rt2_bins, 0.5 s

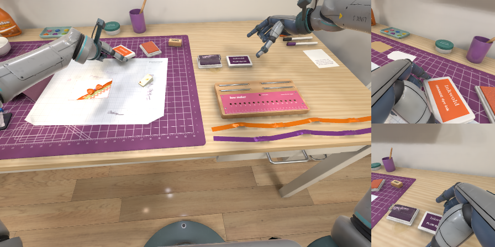R 682 -269 866, -1 64 -77, 100 3 1, 65, tips 15 -10 122, 15 104 118, 6 36 87, -9 31 79, -18 32 70. L 776 234 787, 46 -53 -72, -73 -69 4, 58, tips 15 7 122, 15 -100 120, 7 -32 70, -8 -28 64, -17 -31 57. Camera 123 -4 1191, 59 -3 -81, -6 -100 0

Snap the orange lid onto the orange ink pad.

0 128 128 128 128 128 128 77 128 128 128 128 128 128 128 128 128 128 128 128 128 128 128 140 106 129 128 129 78 137 128 128 128 128 128 128 128 128 128 128 128 128 128 128 128
